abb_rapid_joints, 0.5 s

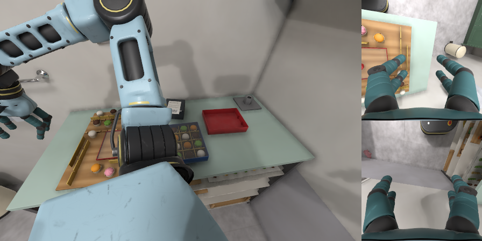R joints 112 46 -97 95 -74 97 139, 484 -204 244, 0 0 -100, 0 100 0, 112, tips 19 -66 131, 19 66 131, -19 66 131, -19 -66 131. L joints 164 47 27 107 51 55 -2, -273 496 253, -34 2 -94, -94 11 34, 60, tips 19 37 131, 19 -39 132, -19 -39 132, -19 39 132. Torso joints 676. Base. Head 70 44. Camera 80 77 560, 25 67 -70, 94 -35 0
T_ROB_R: MoveAbsJ [111.6,46.3,-96.8,95.4,-74.3,97.4,139.3], vmax, fine, tool0;
T_ROB_R: g_MoveTo 111.7;
T_ROB_R: Set_thumb [18.6,-65.8,131.2];
T_ROB_R: Set_index [18.6,65.7,131.2];
T_ROB_R: Set_middle [-18.6,65.7,131.2];
T_ROB_R: Set_ring [-18.6,-65.7,131.2];
T_ROB_L: MoveAbsJ [163.9,46.7,26.7,107.2,50.5,55.4,-1.6], vmax, fine, tool0;
T_ROB_L: g_MoveTo 59.5;
T_ROB_L: Set_thumb [18.6,36.6,131.5];
T_ROB_L: Set_index [18.6,-39.1,131.5];
T_ROB_L: Set_middle [-18.6,-39.1,131.5];
T_ROB_L: Set_ring [-18.6,39.1,131.6];
Set_torso [675.6];
Set_base [0.0,0.0,0.0];
Set_head [69.6,44.2];

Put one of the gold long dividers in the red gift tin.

T_ROB_R: MoveAbsJ [111.5,46.3,-96.8,95.4,-74.3,97.4,139.3], vmax, fine, tool0;
T_ROB_L: MoveAbsJ [169.8,69.1,24.9,102.3,72.9,69.5,-16.1], vmax, fine, tool0;
T_ROB_L: g_MoveTo 16.5;
T_ROB_L: Set_thumb [18.6,13.2,130.6];
T_ROB_L: Set_index [18.6,-16.6,130.6];
T_ROB_L: Set_middle [-18.6,-16.6,130.6];
T_ROB_L: Set_ring [-18.6,16.6,130.7];
Set_base [0.1,0.0,0.0];
Set_head [69.5,44.2];
